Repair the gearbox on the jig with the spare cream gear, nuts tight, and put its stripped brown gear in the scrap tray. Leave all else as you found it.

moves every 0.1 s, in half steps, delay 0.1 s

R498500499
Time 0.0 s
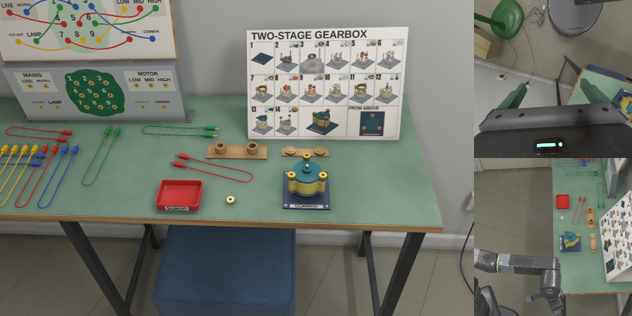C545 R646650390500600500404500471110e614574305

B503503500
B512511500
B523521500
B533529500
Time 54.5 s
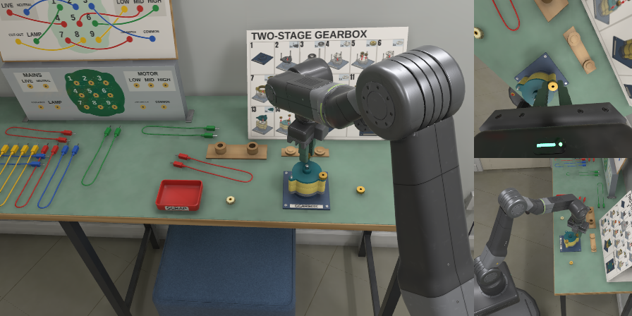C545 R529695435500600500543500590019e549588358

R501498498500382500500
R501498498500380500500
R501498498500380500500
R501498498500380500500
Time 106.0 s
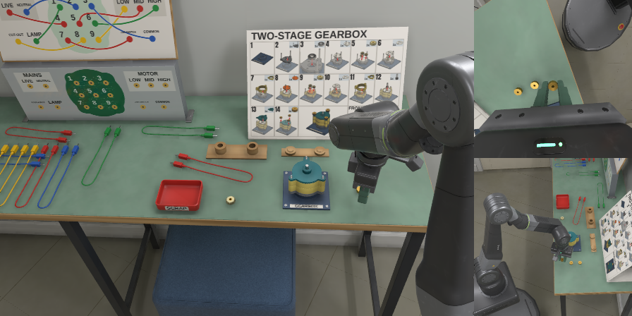C545 R560706409500600500449500414019e562579345

R501534498500616500500
R499524497500602500500
R499516497500582500515
R501506498502548501512
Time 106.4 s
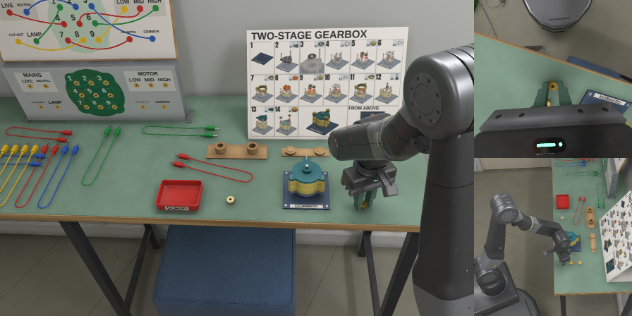C545 R560713409500600500403500477019e561582351

hold
hold
hold
hold
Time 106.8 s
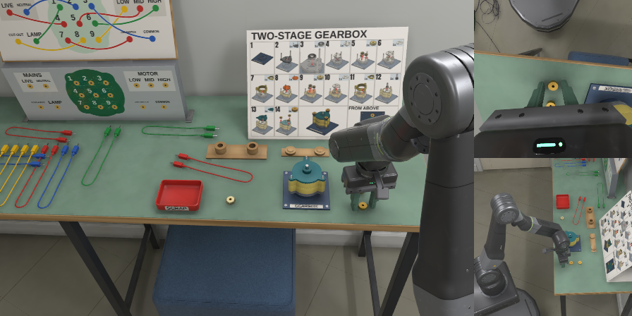C545 R560713409500600500400500491031e560582351

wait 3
R501486498
R501470498500502500500
R498446499500504500500
R498424499500506500540
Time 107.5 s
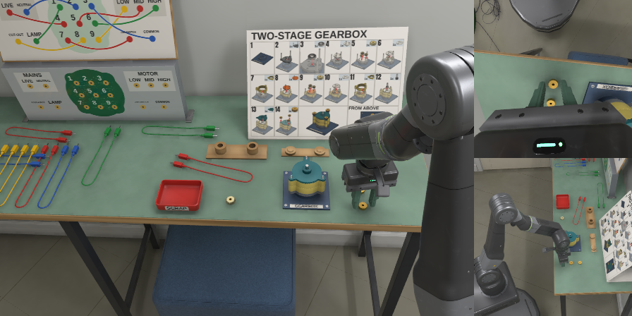C545 R560709409500600500400500491031e562580346

R489414503500508500540
R477416510500510500540
R455438522500512500540
R436462532498514499534
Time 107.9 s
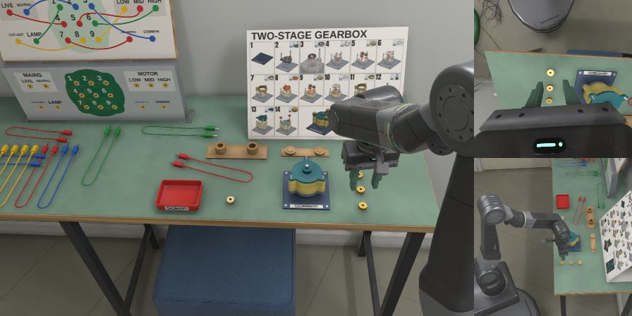C545 R557691411500600501400500498061e563577337

R417484542498512499500
R405496547499510502500
R411500544501508503500
R425500535502508501500
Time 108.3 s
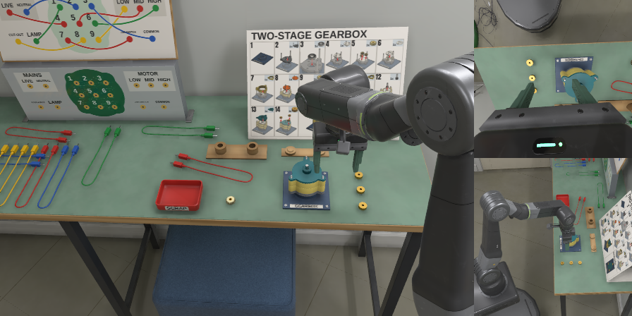C545 R538688420500600499400500507084e555580345

R447498524
R469498516
R487498507
hold
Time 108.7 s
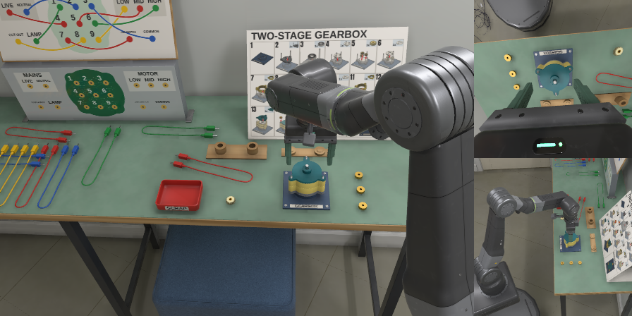C545 R528688425500600500400500509084e551582348

hold
R501500498500502500500
hold
hold
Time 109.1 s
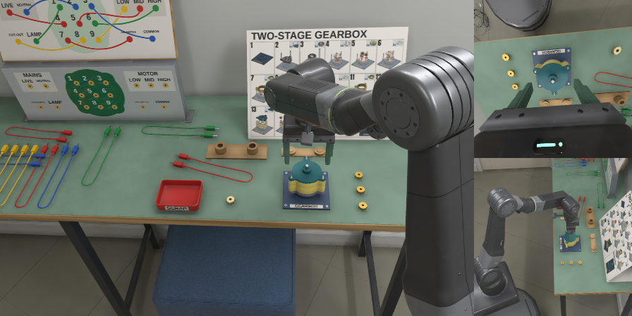C545 R528688425500600500401500510084e551583349

hold
R503504499
R503512499500498500500
R501526498
R501536498
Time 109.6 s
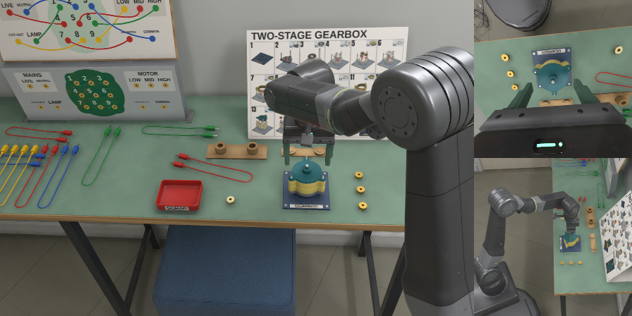C545 R528690425500600500400500510084e550583350

R501542498
R501542498
R501530498
R502518496
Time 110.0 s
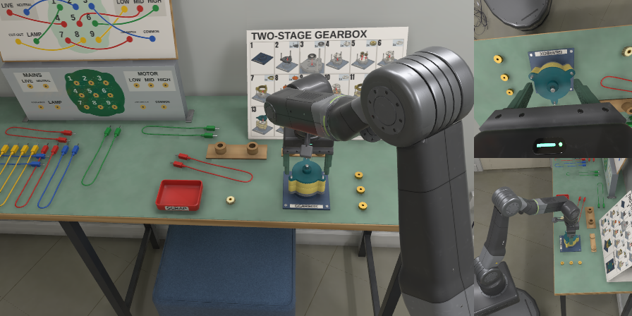C545 R528699425500600500400501509084e548586354

R502506496
hold
hold
R500498500500500500460
R500498500500500500460
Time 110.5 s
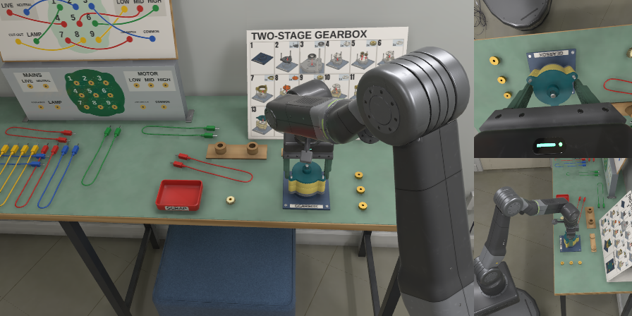C545 R528701425500600500400500509084e548586354

R501498498500500500460
hold
hold
R501500498500500500460
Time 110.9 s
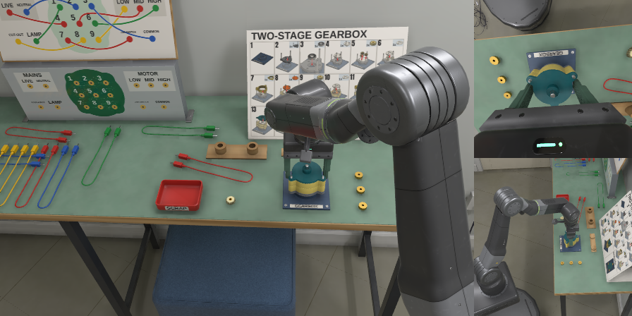C545 R528701425501600500400501509072e548586354

R501500498500500500490
R501500498502500501490
R501500498502500501490
hold
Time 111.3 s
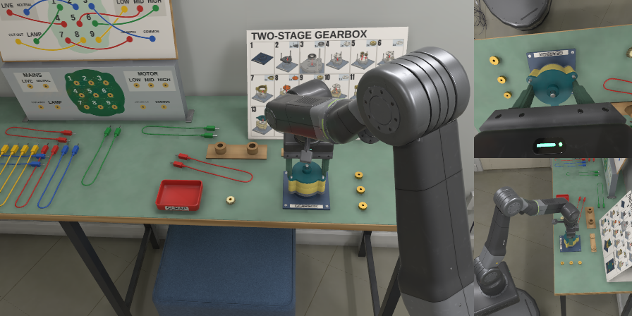C545 R528701425500600500400500510071e548586354

R501500498499500502500
hold
hold
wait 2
R501492498
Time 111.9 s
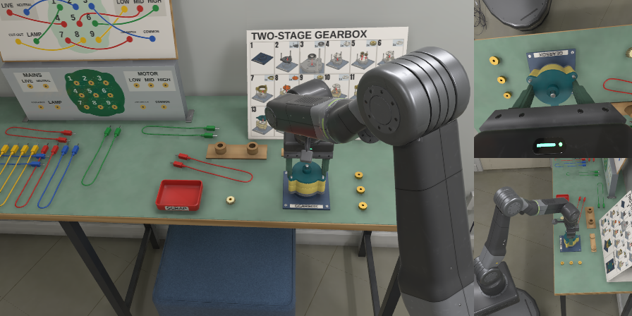C545 R528701425500600500400500509071e548586354

R501484498
R501468498
R501458498
R501452498
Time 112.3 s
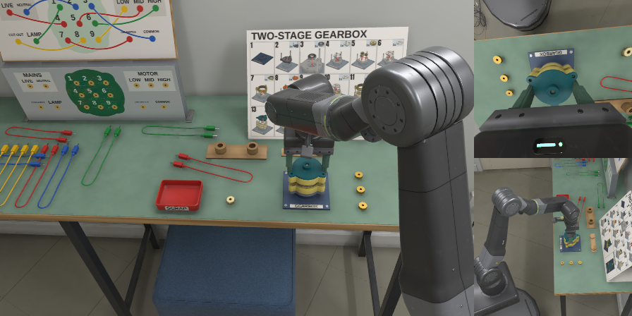C545 R528696425500600500400500510071e549585353

R501454498
R501464498
R503478499
R503490499
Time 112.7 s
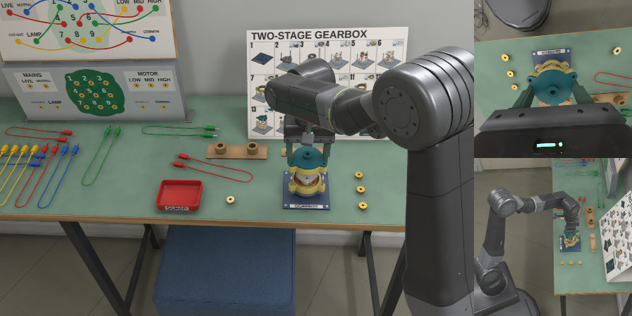C545 R528687425500600500400500509071e551583348

R500496500
hold
R501498498
hold
hold
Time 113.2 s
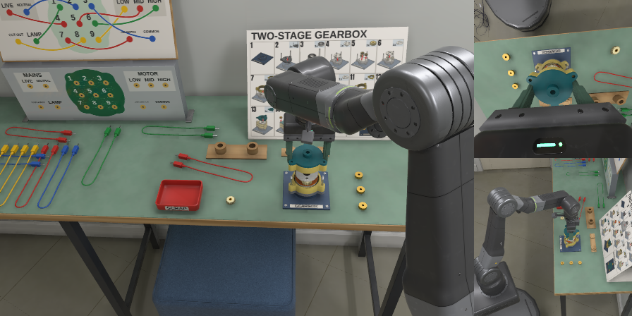C545 R528687425500600500400500509071e551583349

hold
R514498494
R532498490
R561498482
R586498477
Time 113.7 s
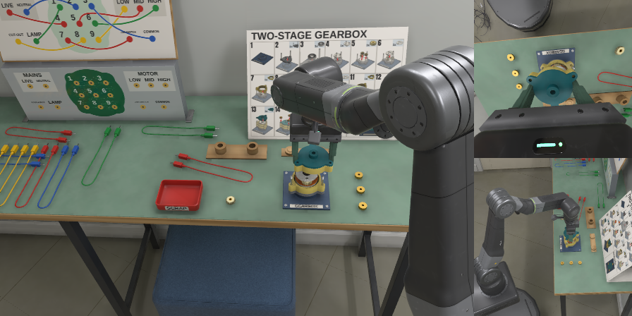C545 R535687424500600500400500509071e555581346

R609498473
R618500469
R620506468
R620516470
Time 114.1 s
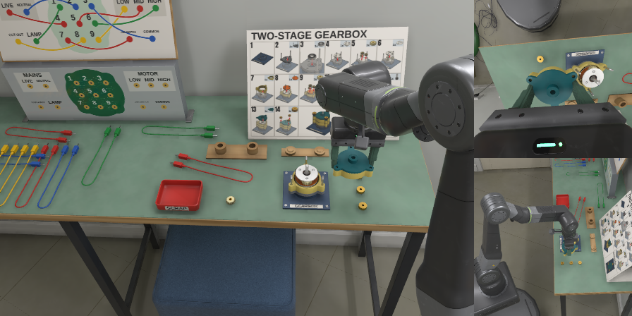C545 R556687418499600500400499509071e562578342

R611534473
R597550474
R571568481
R542578488
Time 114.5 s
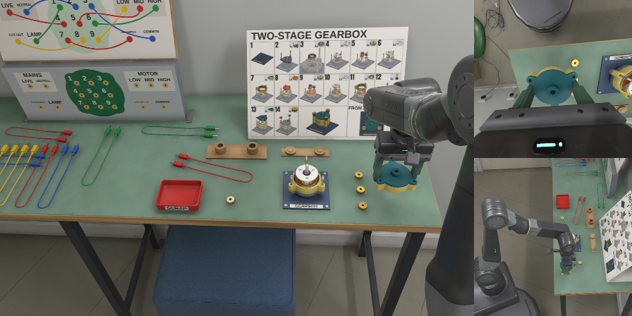C545 R579696413499600500400499510071e569578342

R519574494
R505558498
R501538498
R499522497501500498514
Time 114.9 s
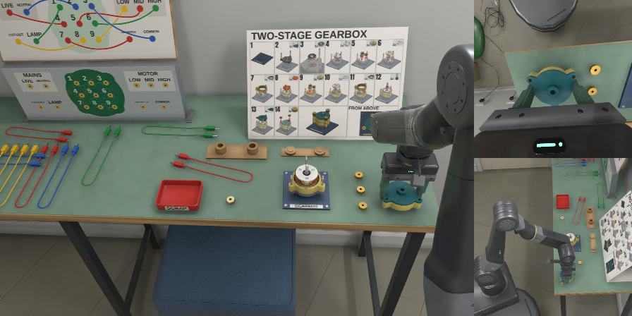C545 R583712412500600500400500509071e570582353

R499510497501500498513
R498502499500500500500
hold
hold
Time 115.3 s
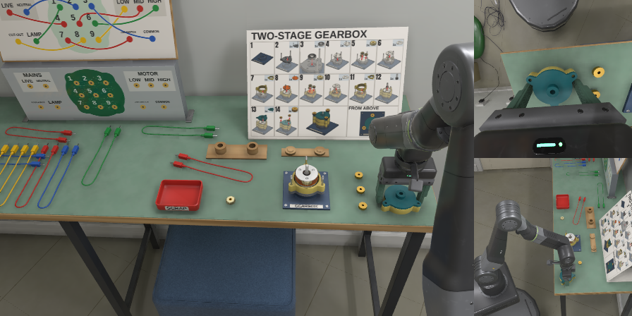C545 R582713412500600500400500510085e570583355

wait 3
R499486497
R499470497
R501446498
R498426499500500500476
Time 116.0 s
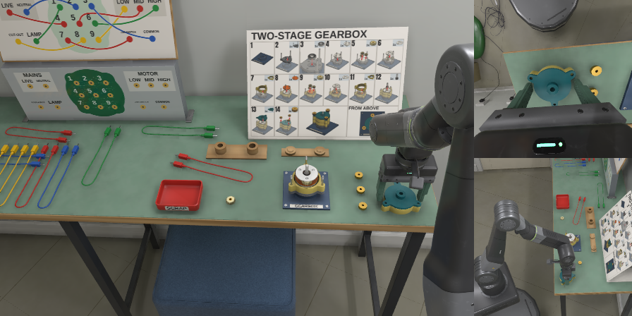C545 R582710412500600500400500510084e570582352

R486416502
R468418506
R441438514
R415462521
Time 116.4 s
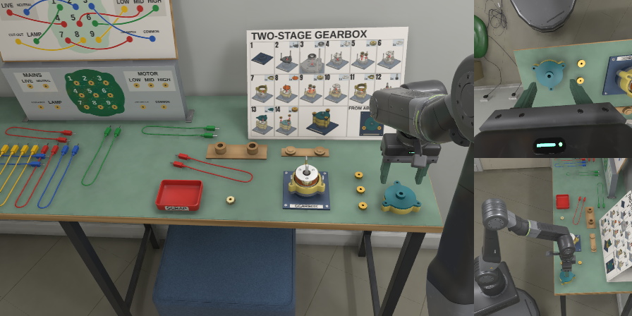C545 R579693413500600500400500510060e570577341

R394484526
R383496529
R380500530
R381500528
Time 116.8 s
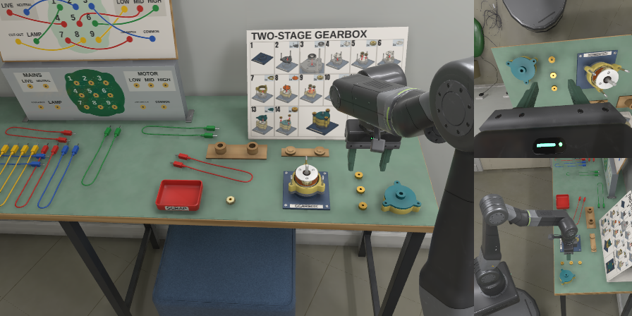C545 R558688418501600500400501510060e563578342

R389500526
R402500523
R430500517
R459500510
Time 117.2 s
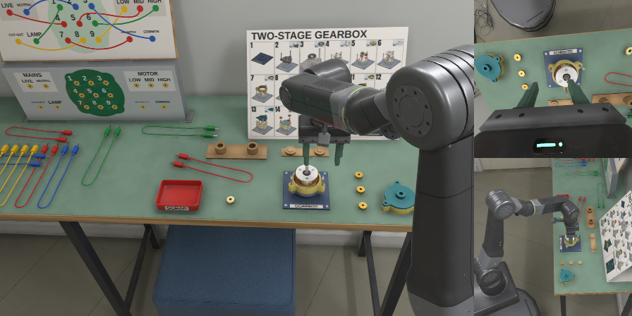C545 R534688424501600500400501510060e553582348

R482500504
hold
hold
hold
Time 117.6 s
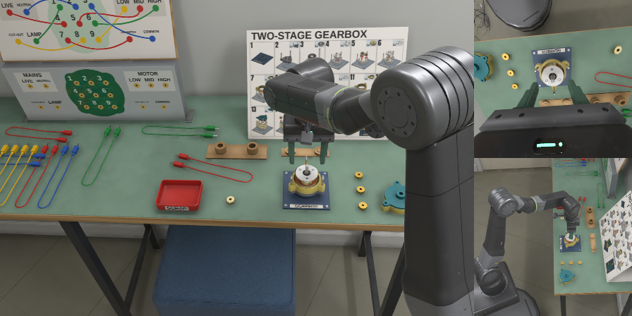C545 R528688426500600500400500510060e551583349

hold
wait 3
R501506498
R501516498500498500500
R501530498
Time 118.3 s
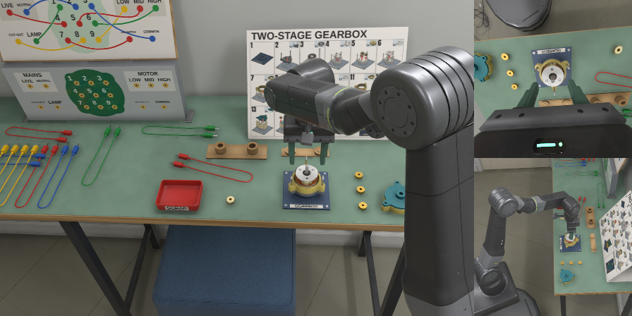C545 R528690426500600500400500509060e550583350

R502540496
R502536496
R501522498
R501508498
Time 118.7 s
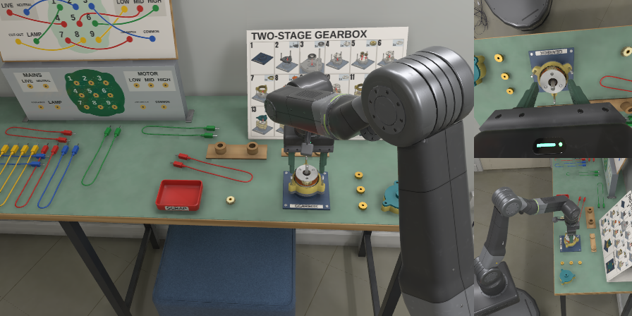C545 R528697426500600500400500509060e549585353

R501502498
hold
R501500498500500500497
R501498498500500500509
hold
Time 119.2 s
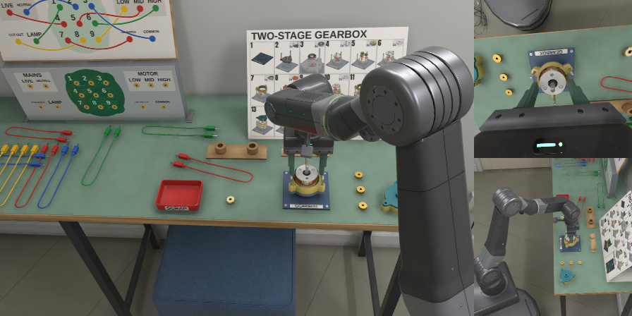C545 R528698426500600499400500509057e549585353

R501498498502500501497
hold
hold
hold
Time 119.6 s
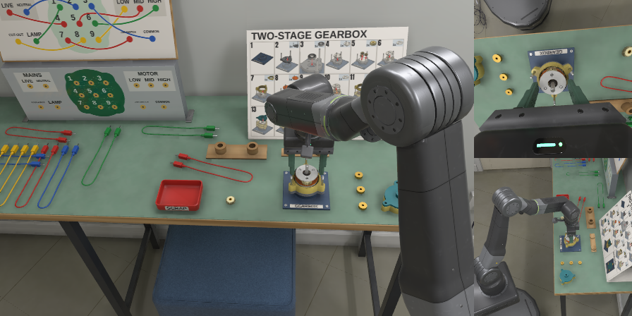C545 R528698426500600500400500509059e549585353

hold
R501498498500500500497
hold
R501500498
R501502498500500500496
R501506498500500500509
R501508498
hold
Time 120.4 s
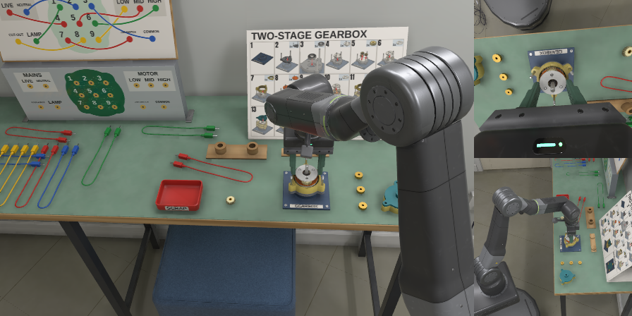C545 R528698426500600500400500509053e549585353

hold
hold
R501508498
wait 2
R501508498500500500490
hold
